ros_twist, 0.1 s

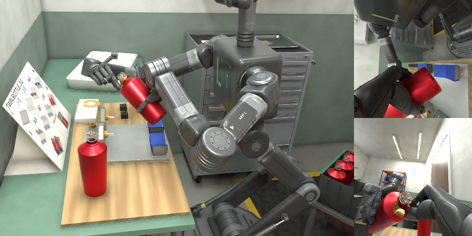R 491 11 272, -50 75 -43, 21 59 78, 0, tips 14 41 125, 16 53 126, 6 44 68, -10 41 61, -21 40 55. L 390 66 213, 47 -32 -82, 67 74 9, 70, tips 16 0 125, 21 -85 126, 4 -85 126, -12 -86 122, -27 -88 109. Base. Camera 554 1194 762, -21 -86 -46, -98 21 5

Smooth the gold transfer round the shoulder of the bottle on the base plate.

right_twist: {linear: {x: 0.005, y: 0.002, z: 0.017}, angular: {x: -0.17, y: -0.22, z: -0.11}}
right_gripper: {position: 0.000}
right_thumb: {thumb_x: 0.000, thumb_y: 0.000, thumb_z: 0.000}
right_index: {index_x: 0.000, index_y: 0.000, index_z: 0.000}
right_middle: {middle_x: 0.000, middle_y: 0.000, middle_z: 0.000}
right_ring: {ring_x: 0.000, ring_y: 0.000, ring_z: 0.000}
right_little: {little_x: 0.000, little_y: 0.000, little_z: 0.000}
left_twist: {linear: {x: 0.016, y: -0.009, z: -0.022}, angular: {x: -0.28, y: -0.27, z: 0.00}}
left_gripper: {position: 0.055}
left_thumb: {thumb_x: 0.000, thumb_y: 0.000, thumb_z: 0.000}
left_index: {index_x: 0.000, index_y: 0.000, index_z: 0.000}
left_middle: {middle_x: 0.000, middle_y: 0.000, middle_z: 0.000}
left_ring: {ring_x: 0.000, ring_y: 0.000, ring_z: 0.000}
left_little: {little_x: 0.000, little_y: 0.000, little_z: 0.000}
cmd_vel: {linear: {x: 0.000, y: 0.000}, angular: {z: 0.00}}
